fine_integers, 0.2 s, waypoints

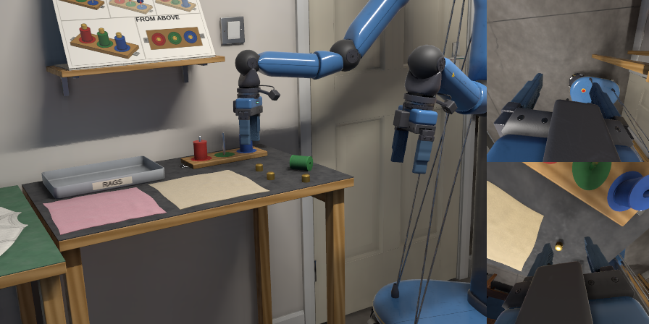R 644 -120 86, 3 6 -100, -57 -82 -6, 64. L 394 390 113, 17 0 -99, 0 -100 0, 94. Base. Camera 1010 1593 474, -19 -95 -25, -98 21 -5
64443,-11956,8600,-29371,9221,-181,6368,39413,39008,11283,-31294,-49,-2658,9400,0,0,0

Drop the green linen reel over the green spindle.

62322,-10580,8249,-28708,9509,2097,6368,39388,39006,11298,-31294,-49,-2662,9400,1,0,0
